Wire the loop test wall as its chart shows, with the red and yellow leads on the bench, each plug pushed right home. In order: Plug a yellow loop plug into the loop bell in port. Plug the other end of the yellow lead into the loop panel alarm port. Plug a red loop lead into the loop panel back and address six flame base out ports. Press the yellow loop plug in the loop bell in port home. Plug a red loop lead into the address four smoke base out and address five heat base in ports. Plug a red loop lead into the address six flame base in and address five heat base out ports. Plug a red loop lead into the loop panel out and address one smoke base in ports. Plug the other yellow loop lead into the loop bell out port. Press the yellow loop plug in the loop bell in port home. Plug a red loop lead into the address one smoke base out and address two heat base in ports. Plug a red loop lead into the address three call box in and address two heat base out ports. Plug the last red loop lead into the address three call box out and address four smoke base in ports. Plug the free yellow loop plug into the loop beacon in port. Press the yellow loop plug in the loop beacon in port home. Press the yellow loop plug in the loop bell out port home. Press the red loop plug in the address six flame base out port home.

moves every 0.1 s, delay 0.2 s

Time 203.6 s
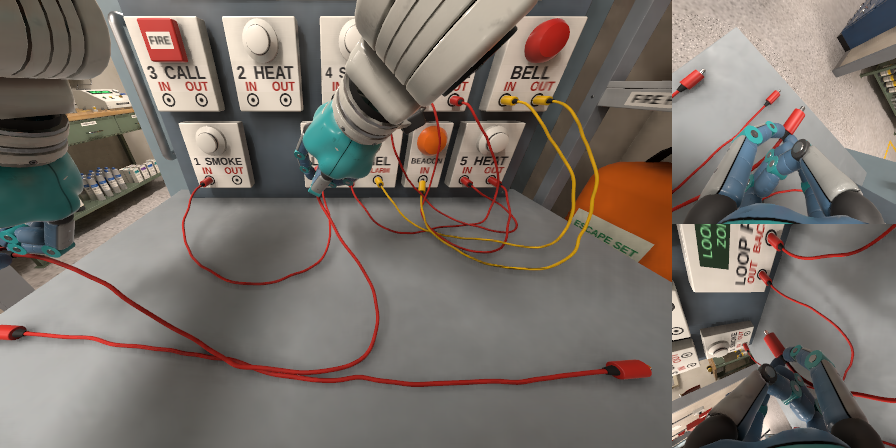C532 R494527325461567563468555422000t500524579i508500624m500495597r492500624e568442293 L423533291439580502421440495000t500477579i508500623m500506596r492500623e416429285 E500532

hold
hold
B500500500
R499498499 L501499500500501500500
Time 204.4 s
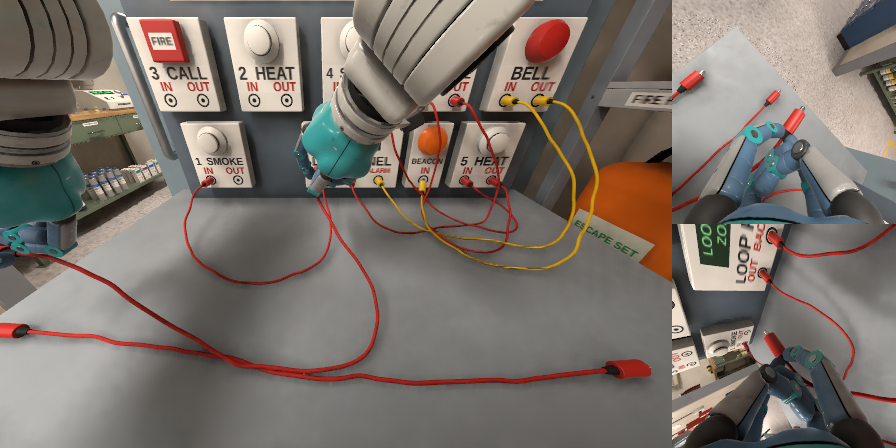C532 R493527325461567563468555422000t500524580i508500624m500495597r492500624e567441293 L423533292439579504420439498000t500477579i508500623m500506596r492500623e415430286 E500532

R486489507 L510502517502523499500e495508503
R483488508 L511502519502526499500
R480485509 L512502519502527499500e496504501
R478483510 L512502519503526499500e489509501
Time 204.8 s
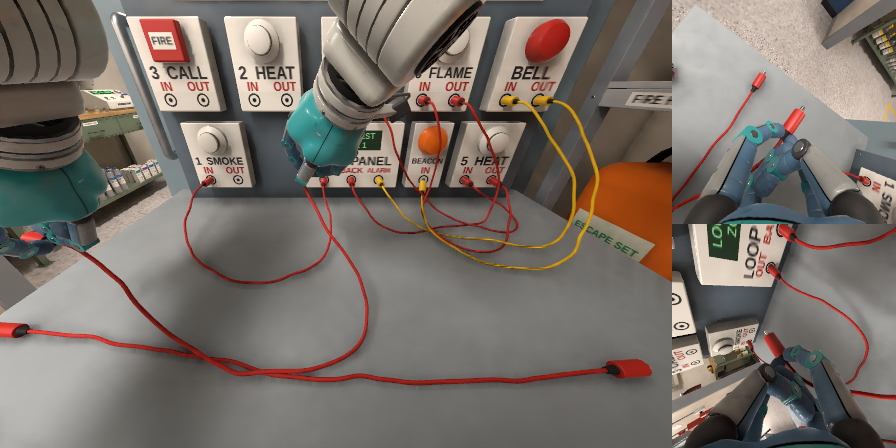C532 R488523328461567563469555422000t500524579i508500624m500495597r492500624e562439292 L427535299445580524422441520000t500477579i508500623m500506595r492500623e412434287 E500532

R476482511 L511502520503526499500e487508500
R475481512 L511502520503527499500e482510498
R475482512 L511502520502527499500e479510496
R475482512 L510502520502526498500e479508495
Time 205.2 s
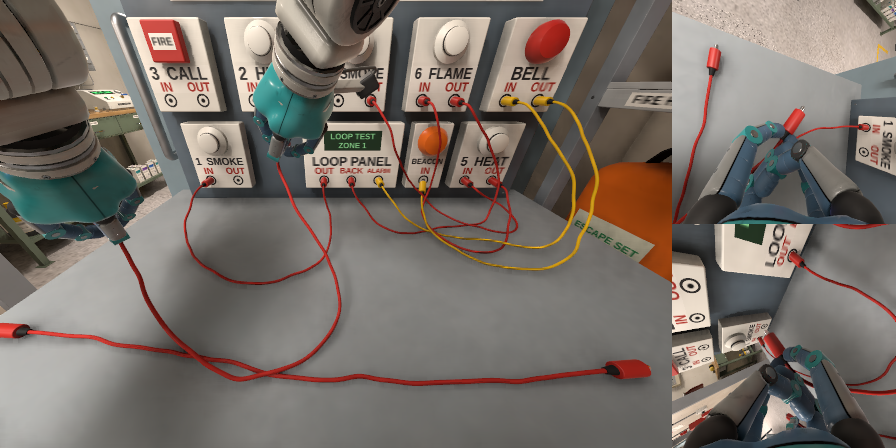C532 R478517333461567563469555422000t500524580i508500624m500495597r492500624e554436289 L432536308460580545435441547000t500477579i508500623m500506596r492500623e407438286 E500532

R477483513 L510502520503526498500e477510494
R481485514 L510502520503527499500e476513493
R483487516 L510502521503527499500e474514491
R486488517e492510502 L510502522502525499500e478510491
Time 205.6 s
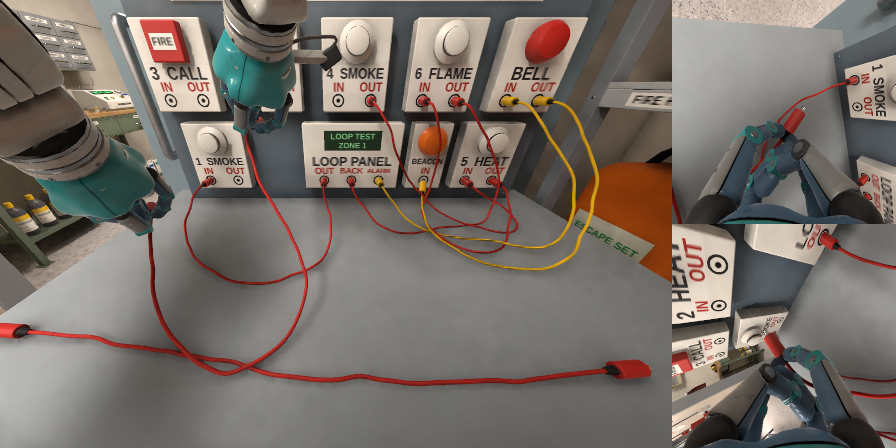C532 R468510339461567563468555422000t500524579i508500624m500495597r492500624e546434286 L438538318483579559456440567000t500477579i508500623m500506596r492500623e397442284 E500532

R489491517e497515505 L509503524502523499500e487507494
R493494518 L508504529502519499500
R496496517 L505505535501513499500
R497497516 L503507539501508499500
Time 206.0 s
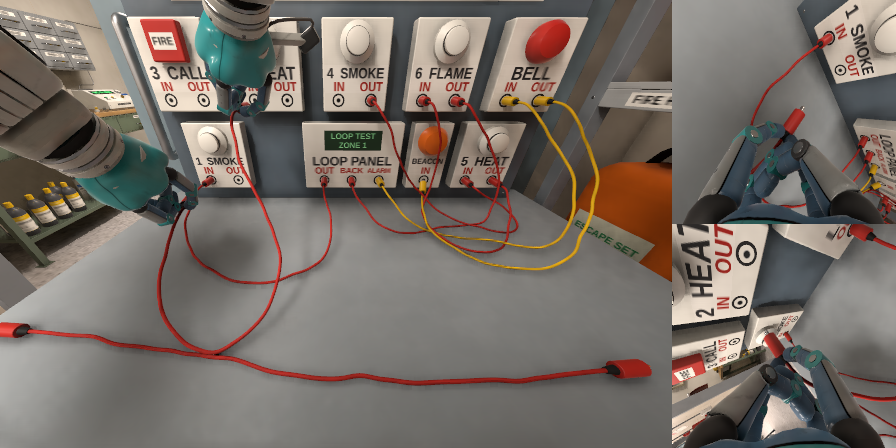C532 R462506348461567563468555423000t500524580i508500624m500495597r492500624e543439287 L443540330508577563484438577000t500477579i508500623m500506596r492500623e391445282 E500532

R499497514 L502507542501504499500
R500498511 L501507540
R500499509 L500506534500500500500
R500498506500500500500 L500504525
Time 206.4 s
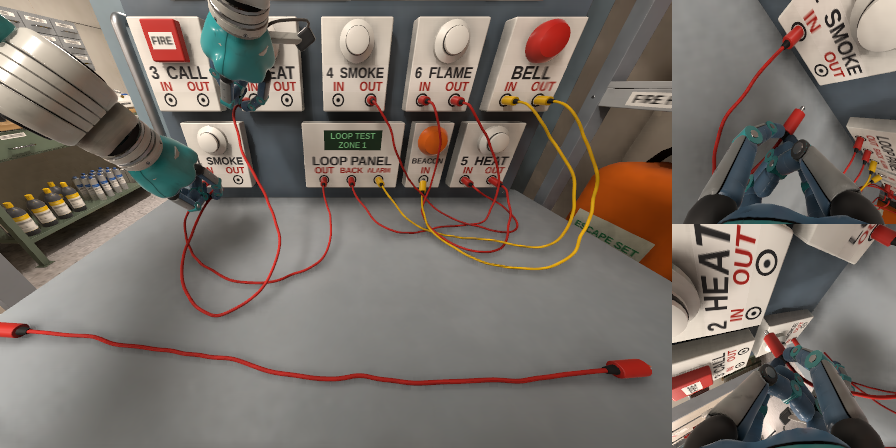C532 R461505354461567563468555423000t500524580i508500624m500495597r492500624e542443288 L444543346514576563489438578000t500477579i508500623m500506596r492500623e397448286 E500532

R500498504 L501502516
L500501508
R500499500 L500500503
hold
